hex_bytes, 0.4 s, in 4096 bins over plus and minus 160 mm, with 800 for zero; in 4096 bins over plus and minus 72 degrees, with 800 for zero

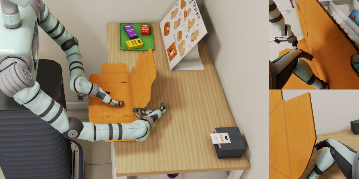R 163 1280 1073, -13 41 90, 98 -9 19, 81, tips 1 -17 99, 18 89 104, 3 90 105. L -20 1318 1153, 59 57 57, -69 0 72, 81, tips 14 8 103, 16 -90 104, 3 -90 106. Base. Camera 2190, 4 73 68, 100 -6 0

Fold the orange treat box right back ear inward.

6AA8276807BB7AB8BC48C84790282A7FD7348087FF75A8006FC80C7608158328220007CC81C804800800800800800800800800800
